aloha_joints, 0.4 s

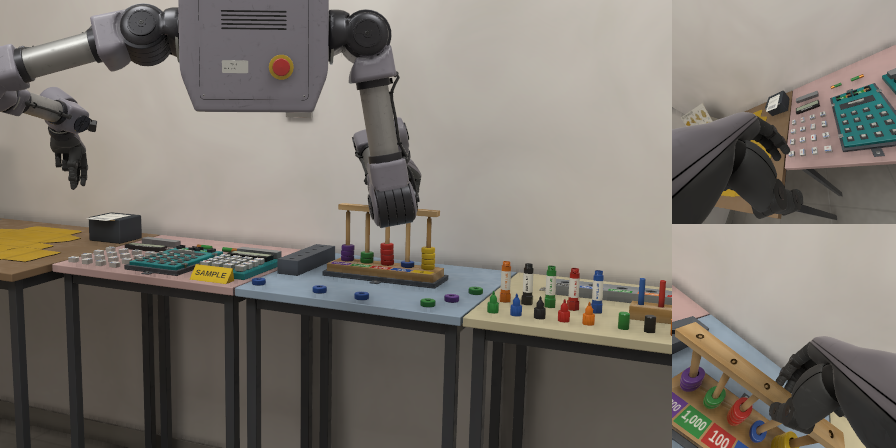R joints -9 10 124 -7 -80 29, 420 -345 187, 6 1 -100, 91 -42 5, 20, tips 15 28 124, 22 63 125, 5 63 125, -12 42 56, -28 39 51. L joints -25 76 120 40 -45 43, 439 462 243, 0 0 -100, -100 0 0, 48, tips 15 -15 124, 23 -78 125, 5 -78 125, -11 -40 66, -27 -38 59. Torso joints 531. Base. Camera -1827 -55 526, 98 -6 -17, -6 -100 1
[-0.442, 1.327, 2.095, 0.699, -0.780, 0.757, 0.50, 0.015, -0.015, 0.124, 0.023, -0.078, 0.125, 0.005, -0.078, 0.125, -0.011, -0.040, 0.066, -0.027, -0.038, 0.059, -0.152, 0.180, 2.172, -0.119, -1.390, 0.514, 0.21, 0.015, 0.028, 0.124, 0.022, 0.063, 0.125, 0.005, 0.063, 0.125, -0.012, 0.042, 0.056, -0.028, 0.039, 0.051, 0.531, 0.000, 0.000, 0.000]

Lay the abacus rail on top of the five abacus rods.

[-0.479, 1.372, 2.094, 0.683, -0.739, 0.808, 0.50, 0.015, -0.015, 0.124, 0.023, -0.078, 0.125, 0.005, -0.078, 0.125, -0.011, -0.040, 0.066, -0.027, -0.038, 0.059, -0.174, 0.172, 2.141, -0.128, -1.340, 0.519, 0.05, 0.018, 0.053, 0.116, 0.021, 0.050, 0.121, 0.005, 0.050, 0.120, -0.011, 0.042, 0.057, -0.027, 0.039, 0.052, 0.531, 0.000, 0.000, 0.000]
